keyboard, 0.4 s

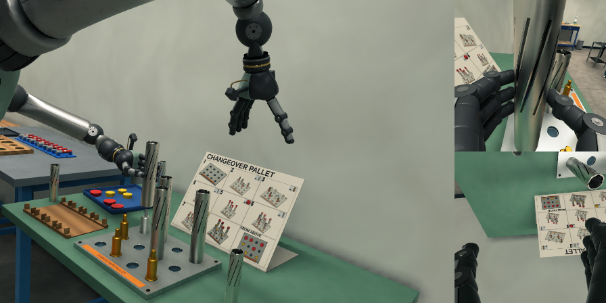R 95 98 876, 23 94 26, -75 0 66, 126, tips 0 -75 145, 23 74 147, 0 74 147, -23 74 147. L -217 308 1162, 75 13 -65, -65 0 -76, 34, tips 0 27 145, 23 -25 146, 0 -25 147, -23 -25 147. Base. Camera 524, 2 18 98, 99 -12 0

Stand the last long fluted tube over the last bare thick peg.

L> a2 f27 w2 l1 x15
